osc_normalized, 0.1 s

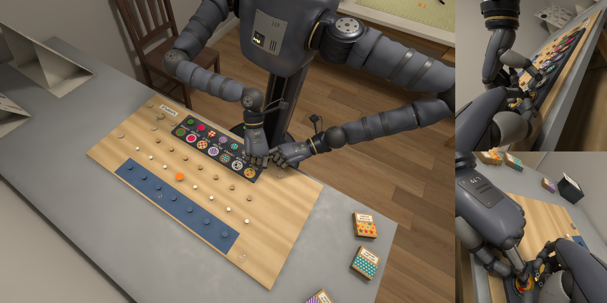R 385 208 852, 1 -1 -100, 60 80 0, 21, tips 17 22 107, 17 72 108, 6 43 74, -10 40 66, -22 39 59. L 339 251 825, 34 -26 -90, -72 55 -43, 0, tips 33 -78 94, 27 -107 122, 5 -40 64, -10 -37 59, -22 -38 54. Base. Camera 785 420 1582, -41 -36 -84, -67 74 1

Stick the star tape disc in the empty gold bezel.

[0.000, 0.000, 0.000, 0.000, 0.000, 0.000, 0.56, 0.000, 0.000, 0.000, 0.000, 0.000, 0.000, 0.000, 0.000, 0.000, 0.000, 0.000, 0.000, 0.000, 0.000, 0.000, 0.003, 0.001, -0.008, 0.000, 0.000, 0.000, 1.00, 0.000, 0.000, 0.000, 0.007, -0.015, -0.005, 0.000, 0.000, 0.000, 0.000, 0.000, 0.000, 0.000, 0.000, 0.000, 0.000, 0.000, 0.000]
